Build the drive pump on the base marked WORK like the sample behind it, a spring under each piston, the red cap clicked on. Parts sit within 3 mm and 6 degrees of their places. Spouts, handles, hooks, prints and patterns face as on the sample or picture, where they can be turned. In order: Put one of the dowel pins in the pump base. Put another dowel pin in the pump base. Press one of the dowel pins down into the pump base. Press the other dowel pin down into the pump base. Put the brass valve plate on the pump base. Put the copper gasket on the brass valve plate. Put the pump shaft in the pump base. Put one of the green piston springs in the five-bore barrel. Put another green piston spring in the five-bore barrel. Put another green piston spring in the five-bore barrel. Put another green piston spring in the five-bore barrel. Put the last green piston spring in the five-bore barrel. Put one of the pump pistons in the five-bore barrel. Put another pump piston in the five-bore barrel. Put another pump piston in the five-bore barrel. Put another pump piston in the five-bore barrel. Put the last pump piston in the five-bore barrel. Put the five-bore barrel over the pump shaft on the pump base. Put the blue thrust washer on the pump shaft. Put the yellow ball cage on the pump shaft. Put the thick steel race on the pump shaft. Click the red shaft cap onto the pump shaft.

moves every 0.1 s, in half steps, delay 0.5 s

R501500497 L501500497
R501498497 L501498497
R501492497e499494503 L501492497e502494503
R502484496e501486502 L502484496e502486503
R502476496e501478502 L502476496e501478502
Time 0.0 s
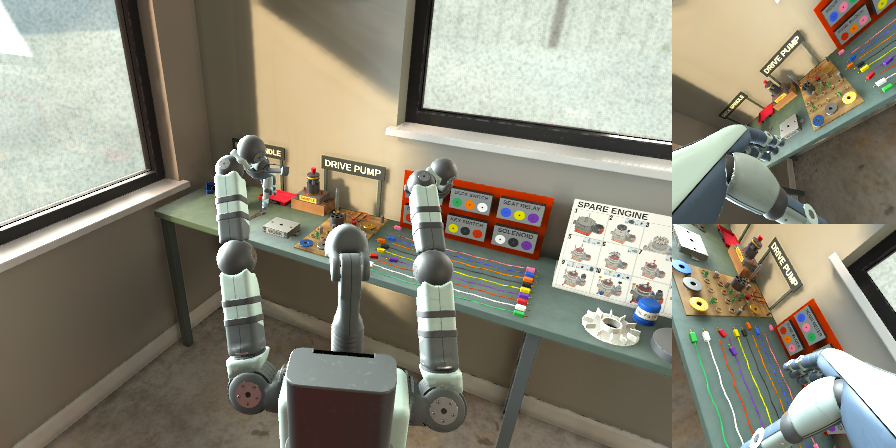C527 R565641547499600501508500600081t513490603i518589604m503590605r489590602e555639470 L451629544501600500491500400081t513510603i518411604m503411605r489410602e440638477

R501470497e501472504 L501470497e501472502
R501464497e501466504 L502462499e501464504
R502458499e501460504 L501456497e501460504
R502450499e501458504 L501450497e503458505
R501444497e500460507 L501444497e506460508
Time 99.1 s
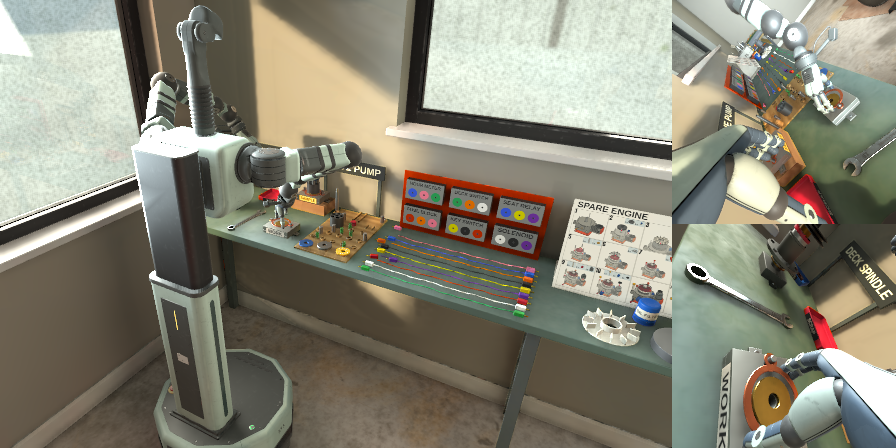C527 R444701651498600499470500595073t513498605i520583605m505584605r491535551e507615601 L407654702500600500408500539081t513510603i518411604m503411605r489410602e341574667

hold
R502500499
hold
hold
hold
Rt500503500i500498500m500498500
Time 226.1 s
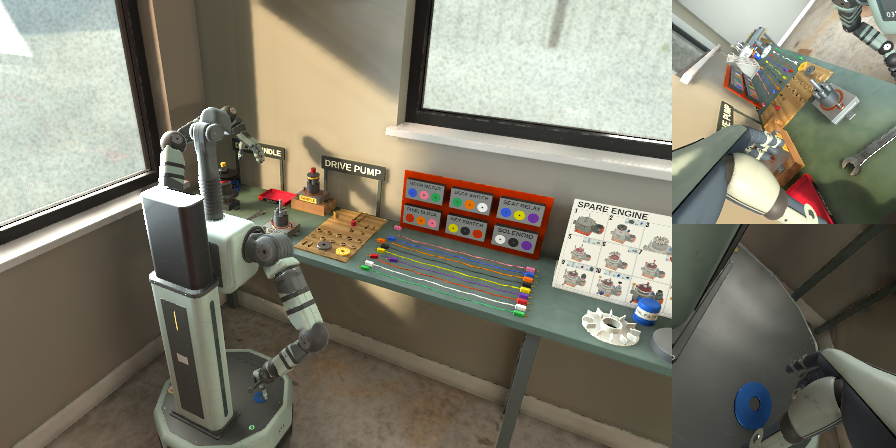C527 R430834560500600501448499585060t513489603i513588604m505536562r492534555e483732516 L407656703500600500408500539081t513510603i518411604m503411605r489410602e347624653

R500500500t500498500i500499498m500501500r499500500
R500500500t500501495
Rt500502497i500501501
Rt500499498i500501500
Rt500499500i500500499
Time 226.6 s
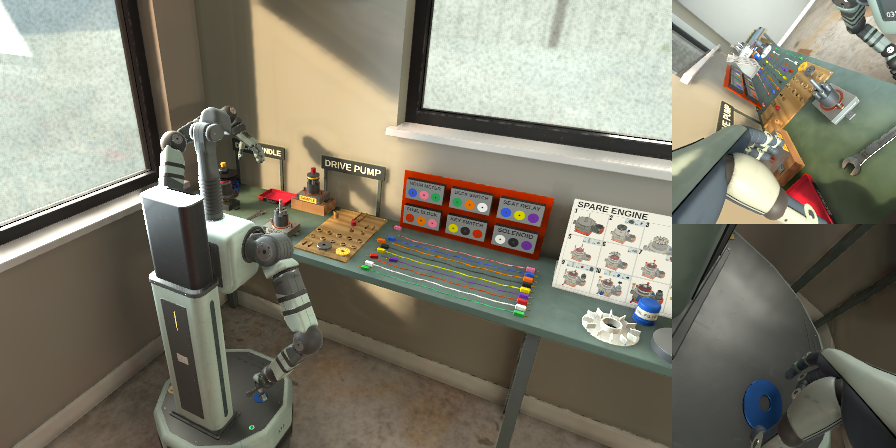C527 R429840561499600501452499588040t513503600i513575599m505536562r492534555e478735517 L407656703500600500408500539081t513510603i518411604m503411605r489410602e347624653

R502502499t500503500i500496499m500500499r501500499
Rt500500498i500501500m500499500r501500500
R500500500
Rr500500501
Rt499500499
R502502496t500503496i500497496
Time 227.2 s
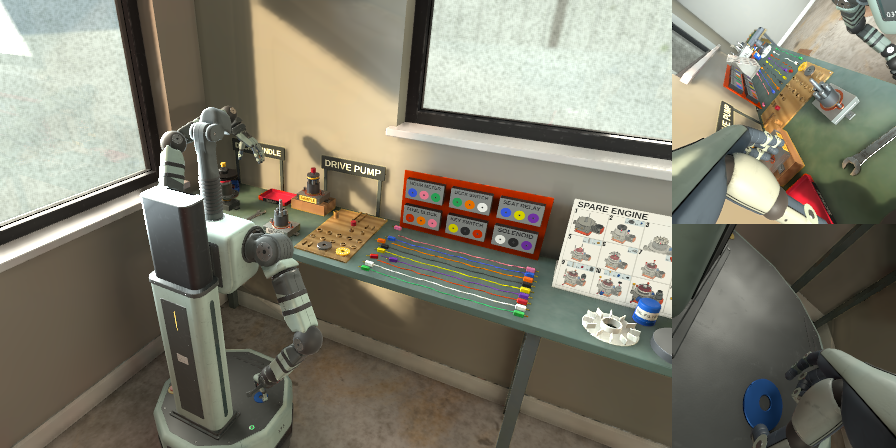C527 R430840561499600501452499588039t513504598i513573597m505537562r491534555e478735517 L407656703500600500408500539081t513510603i518411604m503411605r489410602e347624653

R504508492t500506494i500493494
R506510488t501509495i501491495
R507510485t501510497i501490498
R507510485t501509499i501495500
R506510488t500504500i500495500
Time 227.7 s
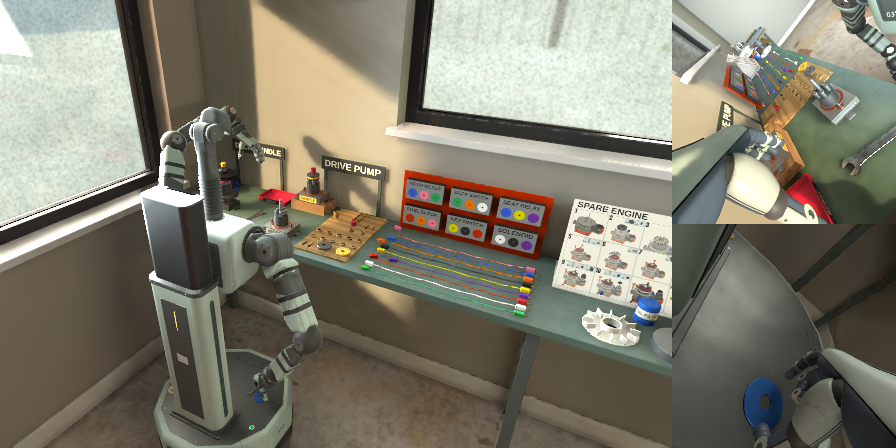C527 R430840561499600501452499588038t513504596i513574597m505536562r492534555e478735517 L407656703500600500408500539081t513510603i518411604m503411605r489410602e347624653

R506506491i501496500
Ri500497500
Rt500501500i500498500
hold
Rt500502499i500497499m500500499r500500499
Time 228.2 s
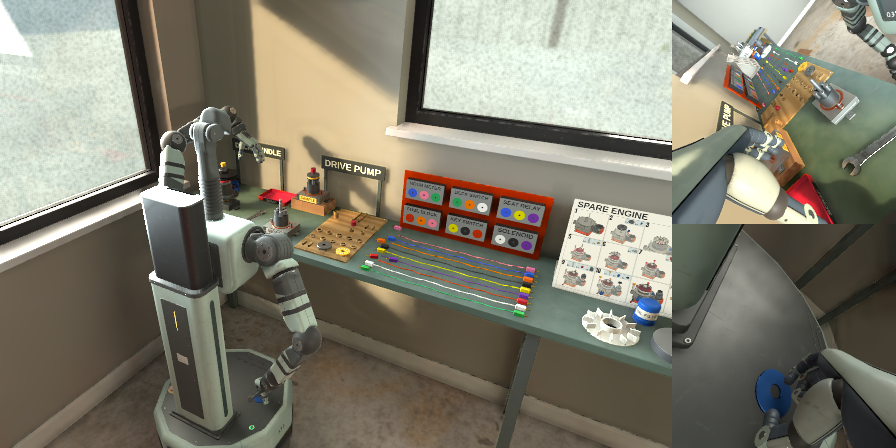C527 R431842558499600501452499588019t514517590i514562592m505536562r492534556e477735517 L407656703500600500408500539081t513510603i518411604m503411605r489410602e347624653

R502502499t500502500i500499500m500501500r500501500
R501506497t500502500i500498500
R501508497i500501500m500500501r500500501
R500508500i500501500
R500506500
R500504500
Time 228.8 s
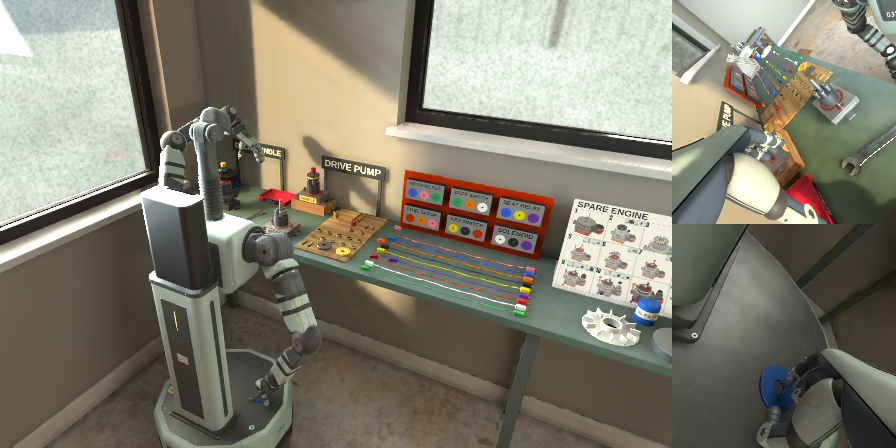C527 R432843557499600501452499588015t514519590i514557591m505536562r492534555e477736517 L407656703500600500408500539081t513510603i518411604m503411605r489410602e347624653

hold
R500502500
hold
hold
hold
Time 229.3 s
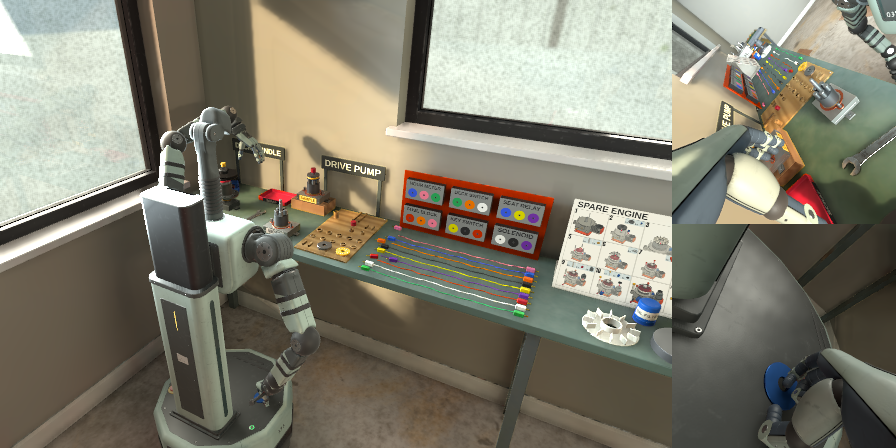C527 R432845557499600501452499588014t514521590i514558591m505536563r492534556e476736518 L407656703500600500408500539081t513510603i518411604m503411605r489410602e347624653

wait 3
Rt501503500i500497500
Rt501505500i501495500
hold
Ri500495500
Ri500495500
Rt500501500i500495500
Rt500502500i501495500
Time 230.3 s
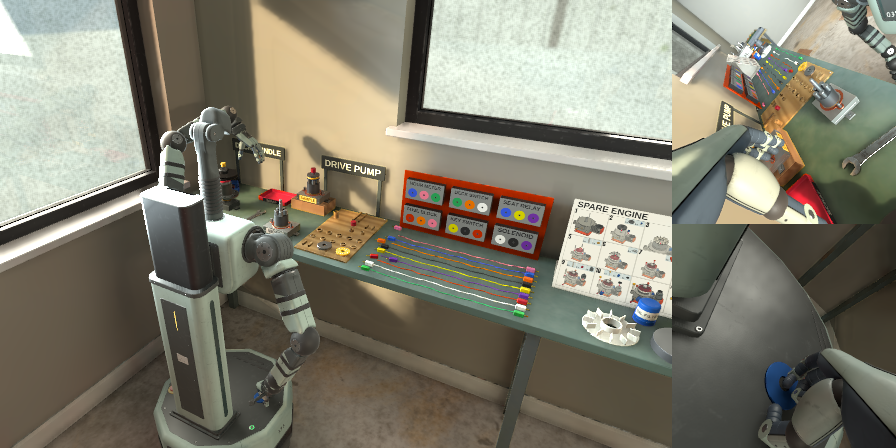C527 R432845557499600501452499588012t514522591i514556591m505536563r492534556e476737518 L407656703500600500408500539081t513510603i518411604m503411605r489410602e347624653

Rt500503500i501495500
Rt500503500i501495500
Rt500504500i500495500
Rt500504500
Rt500504500
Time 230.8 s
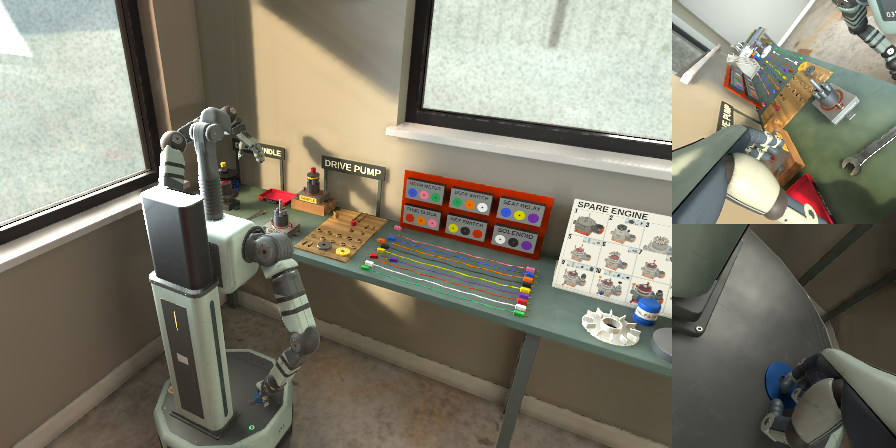C527 R432845557499600501452499588004t515526591i515549592m505536563r492534556e476737518 L407656703500600500408500539081t513510603i518411604m503411605r489410602e347624653

R500498500t500504500
R499496498t500505499
R499492498t500501499i500498499r500500499
R499490498t501502498i501497498m500500498r500500498
R500486500m500500497r500500497
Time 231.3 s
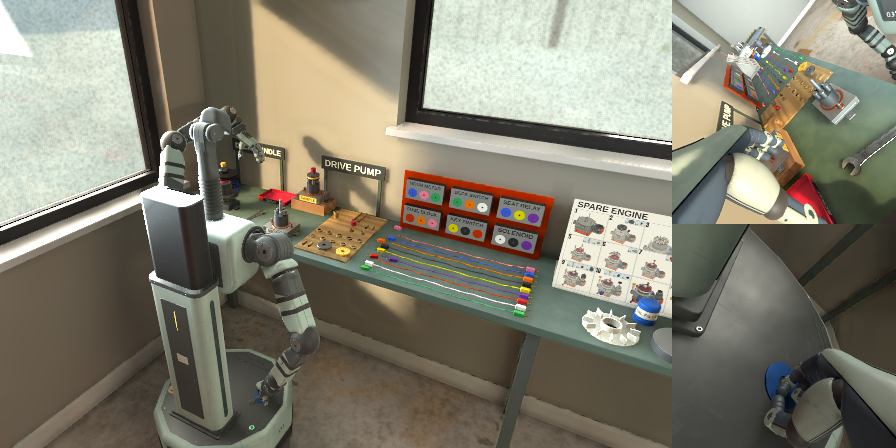C527 R432845557499600501452499588000t515531591i516543592m505536563r492534556e476737518 L407656703500600500408500539081t513510603i518411604m503411605r489410602e347624653

R500484500t500502499
R500482500t500502499m500500497r500500498
R500484500r500500498
R500488500r500501498
R500492500
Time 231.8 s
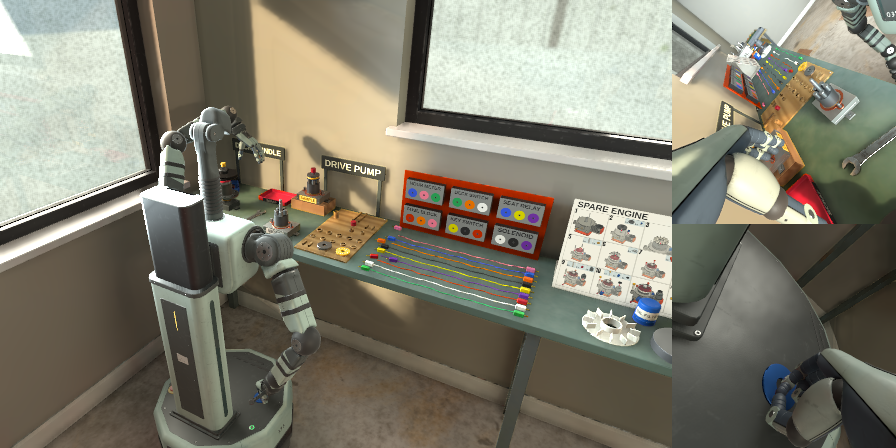C527 R432844556499600501452499588000t515533590i516542592m505536562r492534555e477736517 L407656703500600500408500539081t513510603i518411604m503411605r489410602e347624653

Rm500500499
hold
hold
Rt500501499i500499499
Rt499495500i499506500m500500502r500499502
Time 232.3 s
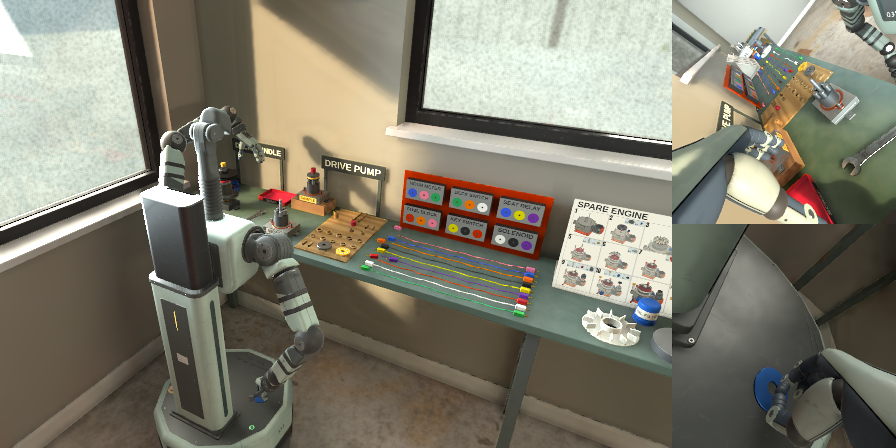C527 R432840557499600501452499588000t515533590i517542592m505536558r492534551e479734516 L407656703500600500408500539081t513510603i518411604m503411605r489410602e347624653

Rt499489501i498514500m500500504r500499504
Rt500489501i498515500m500500505r500499504
Rt500492500m500500502
Ri499504500m500500502
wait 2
R500502500
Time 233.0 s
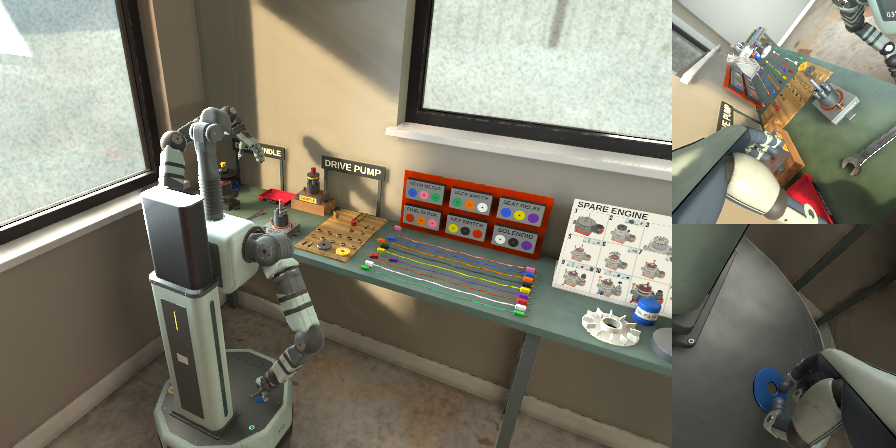C527 R432840557499600501452499588005t514526591i515551592m505536560r492534554e479733516 L407656703500600500408500539081t513510603i518411604m503411605r489410602e347624653

R499506498
R499510498
R500514500
R500516500
R500516500
R500512500
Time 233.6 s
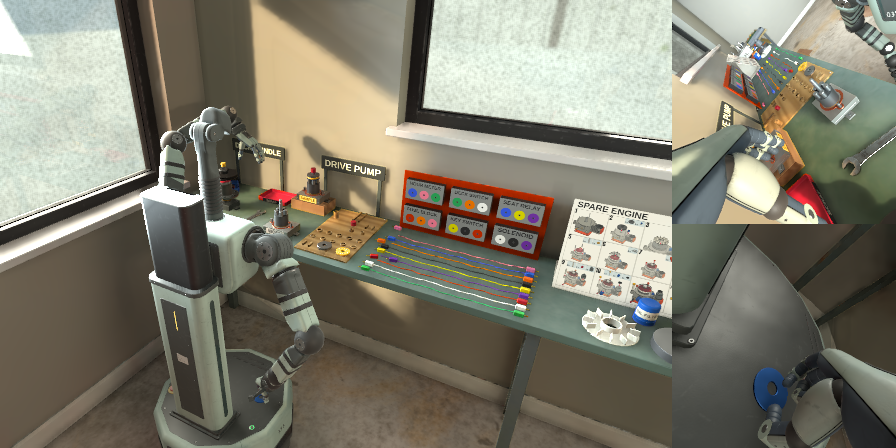C527 R432840557499600501452499588014t514521590i514558592m505536563r492534555e479734516 L407656703500600500408500539081t513510603i518411604m503411605r489410602e347624653

hold
hold
hold
R498502501501500497500
hold
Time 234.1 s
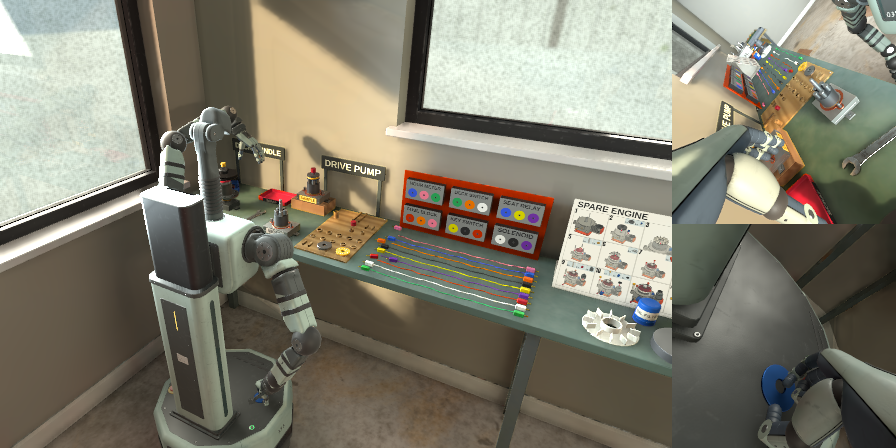C527 R432844557499600501452499588014t514521590i514558592m505536563r492534555e477736517 L407656703500600500408500539081t513510603i518411604m503411605r489410602e347624653

R498504501
R500504500
hold
hold
hold
R498500501
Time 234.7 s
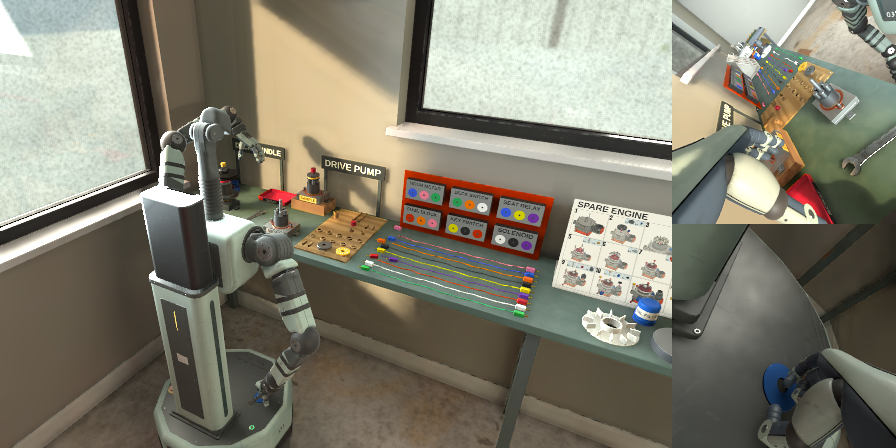C527 R432844557501600501452499588014t514521590i514558592m505536563r492534555e476736518 L407656703500600500408500539081t513510603i518411604m503411605r489410602e347624653

R500502500 L499502498
R500504500
hold
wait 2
R511500498
R521500495
